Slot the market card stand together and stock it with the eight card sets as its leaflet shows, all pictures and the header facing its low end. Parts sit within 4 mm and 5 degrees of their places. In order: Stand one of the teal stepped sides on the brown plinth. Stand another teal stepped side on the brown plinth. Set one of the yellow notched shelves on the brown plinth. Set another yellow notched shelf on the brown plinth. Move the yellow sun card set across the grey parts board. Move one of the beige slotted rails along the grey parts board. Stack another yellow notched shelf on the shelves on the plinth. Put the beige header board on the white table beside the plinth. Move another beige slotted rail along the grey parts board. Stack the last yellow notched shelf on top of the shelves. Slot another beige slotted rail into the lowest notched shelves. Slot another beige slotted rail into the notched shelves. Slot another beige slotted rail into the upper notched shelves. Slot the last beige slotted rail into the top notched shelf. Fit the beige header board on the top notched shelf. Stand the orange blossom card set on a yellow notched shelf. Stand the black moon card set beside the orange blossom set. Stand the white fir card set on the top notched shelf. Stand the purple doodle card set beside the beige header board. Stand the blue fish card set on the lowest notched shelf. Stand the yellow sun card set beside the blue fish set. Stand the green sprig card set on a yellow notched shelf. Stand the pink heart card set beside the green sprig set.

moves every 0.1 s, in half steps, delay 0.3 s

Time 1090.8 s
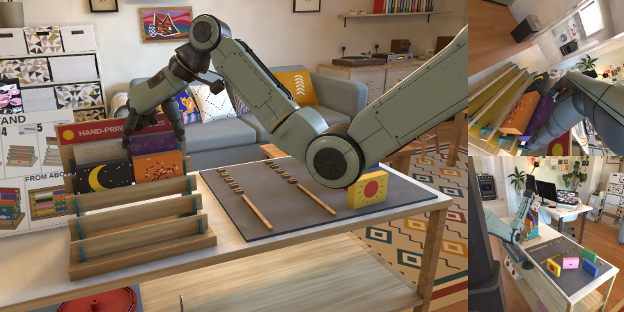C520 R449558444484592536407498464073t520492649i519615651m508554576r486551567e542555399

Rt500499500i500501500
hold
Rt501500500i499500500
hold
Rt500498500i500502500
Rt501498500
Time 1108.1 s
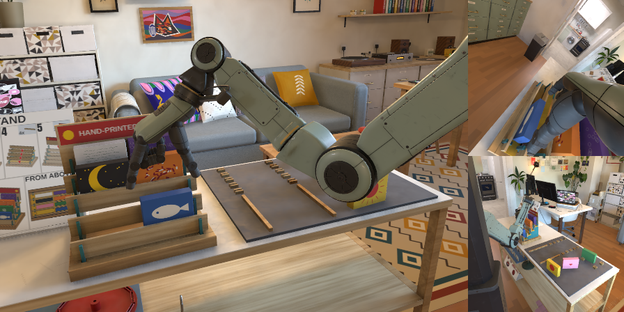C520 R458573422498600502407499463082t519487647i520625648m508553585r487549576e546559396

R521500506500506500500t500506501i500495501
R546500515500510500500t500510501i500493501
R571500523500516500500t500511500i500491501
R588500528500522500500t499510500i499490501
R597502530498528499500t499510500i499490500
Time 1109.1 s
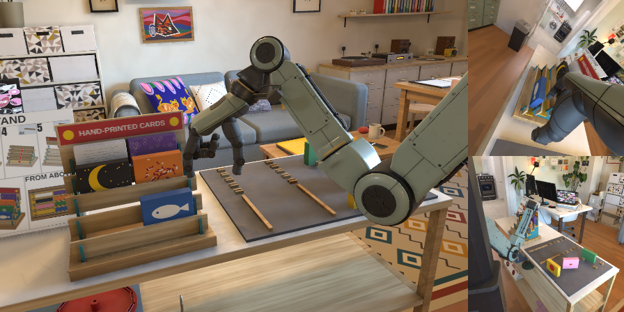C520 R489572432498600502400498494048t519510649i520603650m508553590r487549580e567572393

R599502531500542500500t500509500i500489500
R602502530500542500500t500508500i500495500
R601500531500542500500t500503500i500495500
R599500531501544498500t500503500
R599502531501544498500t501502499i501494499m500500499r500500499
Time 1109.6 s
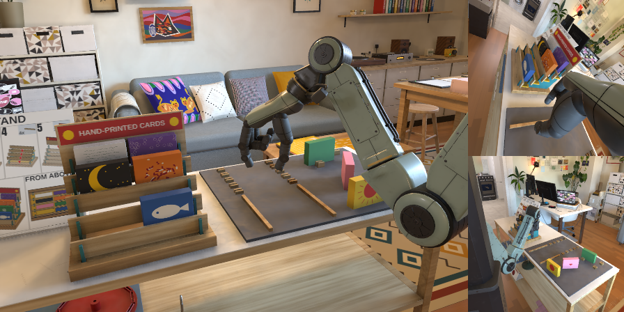C520 R517573441496600502406496534026t519525649i520588650m508553590r487549580e583579385

R599502533501542498500t500501500i500499500m499500500r500499500
R599502533501540498500
R599502533501540498500m500500501
R599506531499538498500
R599510533499534498500r500501500
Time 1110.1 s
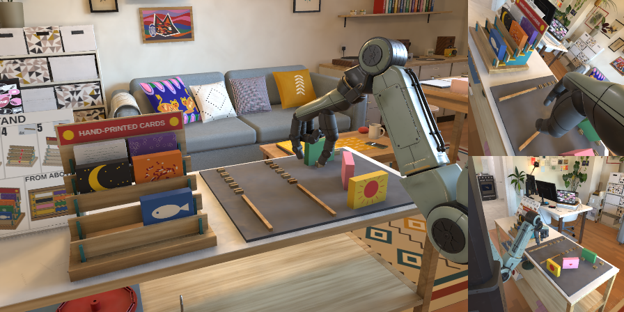C520 R545573450497600504427495568022t519527649i520584650m507552589r487548580e593582379

R595514532497530497500
R589520530497526495500
R570528524497520495500
R549534516497514497500
R526538510499510498500
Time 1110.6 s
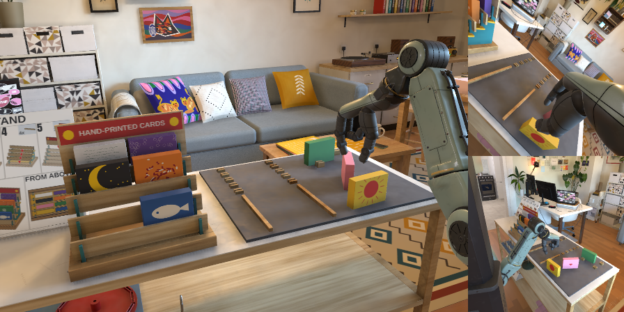C520 R569575457498600502449497586022t519527649i520585650m508552590r487549580e598583376

R510536503
R502520501
R500506500501500498500
hold
hold
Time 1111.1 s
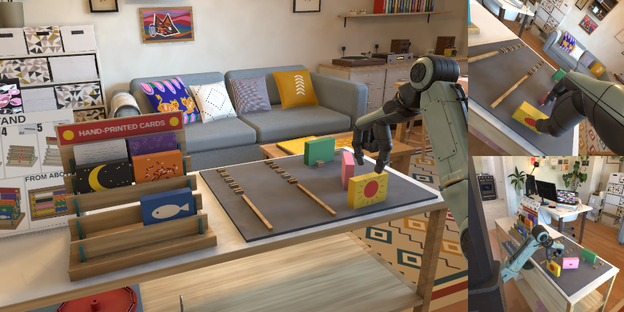C520 R579584461500600500458499591022t519527649i520585650m508552590r487549580e601584370

R502522501
R504540501
R502540501
R500530500
R500516500500500500500
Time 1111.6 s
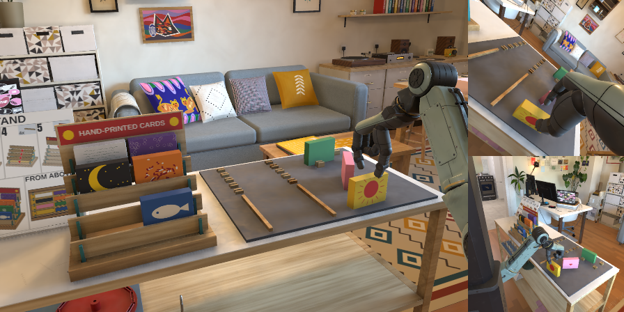C520 R579589461500600500458500591022t519527649i520585650m508552590r487549580e601584367

hold
hold
Rt500505500i500495500
Rt500506500i500494500
Rt500506500i500494500
Rt500505500i501494500
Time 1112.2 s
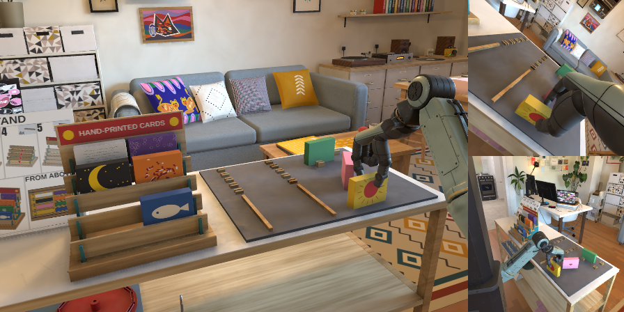C520 R579593461500600500458500591021t519528649i520584650m508552590r487549580e601584364

Rt500505500i501494500
Rt500505500i501494500
Rt500502500i500498500
Rt501507498i501492498m500500499r500500499
Rt501514496i502485495m500499496r500500496
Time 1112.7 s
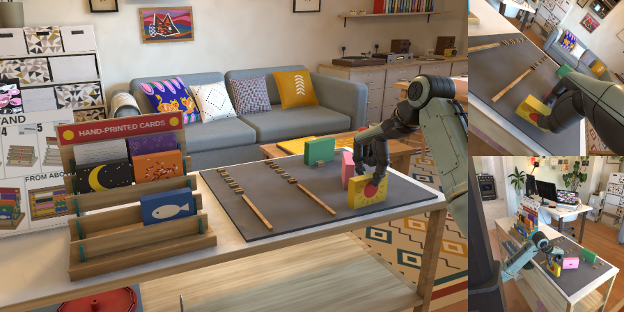C520 R579593461500600500458500591009t519536649i521576651m508552590r487549580e601584364

Rt502519494i504480493
Ri503481493m500500496r500500496
Rt502520494i503480493m500500496r500500497
Rm500500496r500500497
Rm500500496r500500497
Rm500500496r500501497
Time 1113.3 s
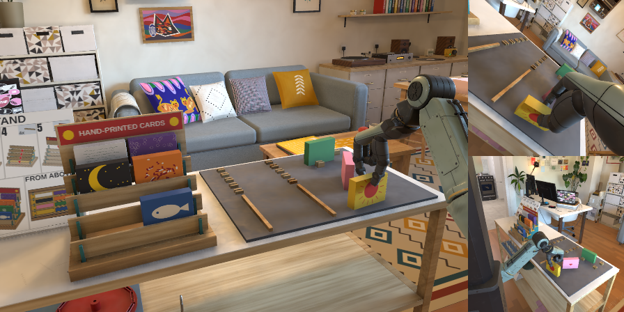C520 R579593461500600500458500591007t520537649i521574650m508552585r487549575e601584364

R500494500
R500484500m500500496r500501497
R500472500
R500460500
R499456502m500502498r500501498
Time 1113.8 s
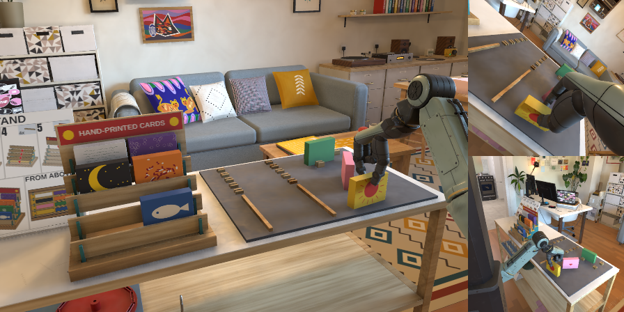C520 R579592461500600500458500591007t519537649i521574650m508552579r487550570e601584365

R500462500
R500474500
hold
hold
hold
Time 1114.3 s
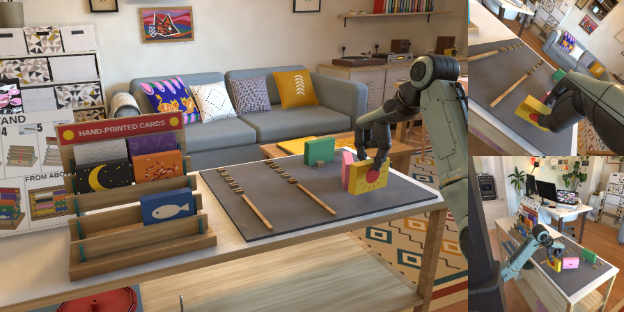C520 R579582461500600500458500591008t519537649i521574650m508554576r487551567e600583372

R487480496502500501500
R470462489506500502500
R445456480508500502500
R423460471509502505500
R409468467508502507500
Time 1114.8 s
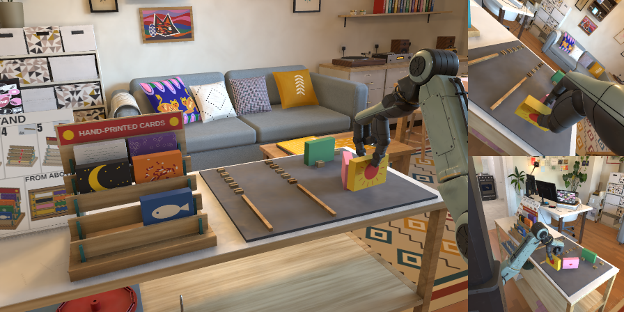C520 R576578460500600502458498591008t519537649i521574650m508554575r487551567e600583374

R404474466507500506500
R404478466507500506500
R403482468506500508500
R403484468504500509500
R403484468502502509500
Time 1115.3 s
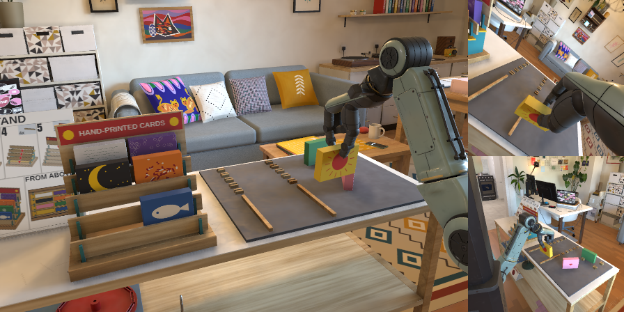C520 R551569451496599510460489591008t519537649i521574650m508554575r487551567e594583373

R401484467500502506500
R401484467498500506500
R401484467498500506500
R403486468498500506500
R403484468496500505500
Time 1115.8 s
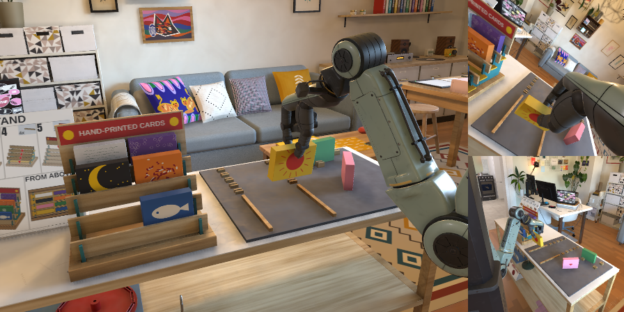C520 R523565442490599512462485591008t519537649i521574650m508554575r487551567e583581375

R403484468
R401484469495502503500
R401484469
R401484467496500501500
R401484467494500498500
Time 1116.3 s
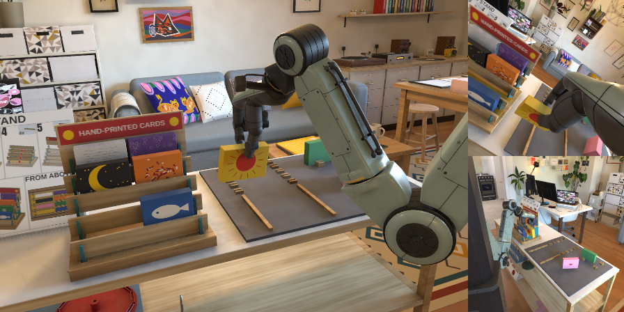C520 R495561433487599509464487592008t519537649i521574650m508554575r487551567e565576377

R403484470495502496500
R401484469495502496500
R401484467495500496500
R401486467495500494500t504520494i503481494r500501500
R403490470496500493500
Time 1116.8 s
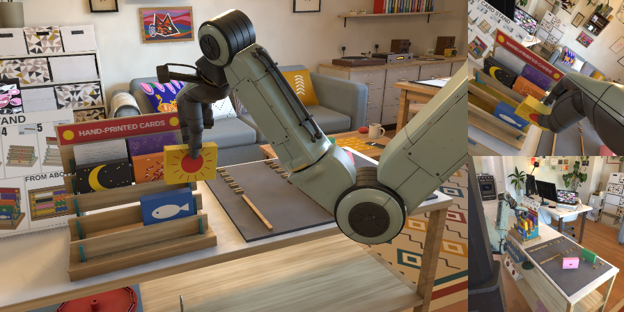C520 R468557424491599505465492593008t519537649i521574650m508554575r487551567e544565377

R403494470495500490500
R406504471496500493500
R412514472497500495500
R437536480
R465556490499500502500
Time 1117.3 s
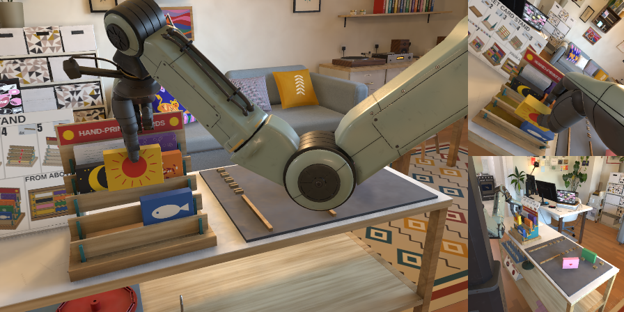C520 R440555415500600500465500594008t520537649i521574650m508554575r487552567e524547374

R488564499499500502500
R499558502
R504550501
R502542501
R500526500
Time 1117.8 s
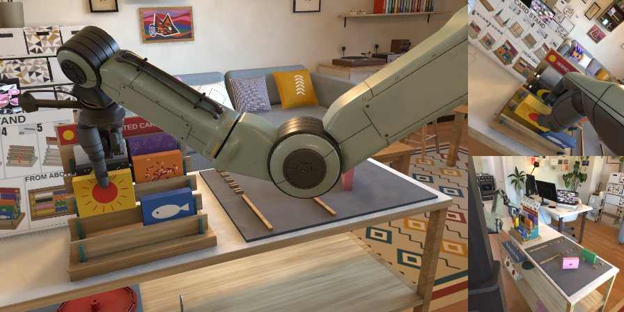C520 R431568412502600499466501594008t520537649i521574650m508554575r487552567e521544372

R502510501
R502500501
hold
hold
R501504502502498501500
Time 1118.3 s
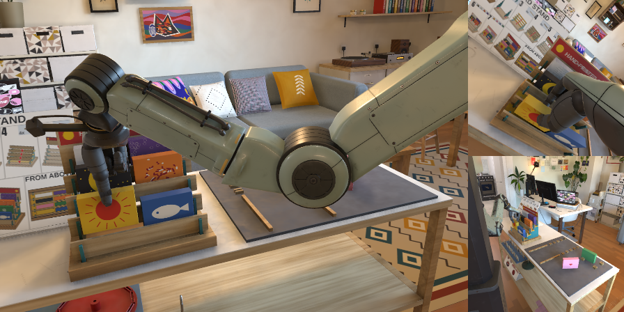C520 R431576412501600499466501594008t520537649i521574650m508554575r487552567e525548372

R503512505502496501500
R501518502502496501500
R500522500
R500524500
R500520500
R500512500t502520493
